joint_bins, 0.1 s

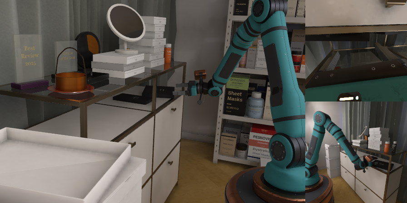R joints 48 19 126 -64 -64 21, 675 -417 50, 98 12 -13, -14 97 -19, 108. Camera 203 1258 416, 33 -91 -25, -93 -36 4

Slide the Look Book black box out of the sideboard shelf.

128 126 127 124 135 147 250
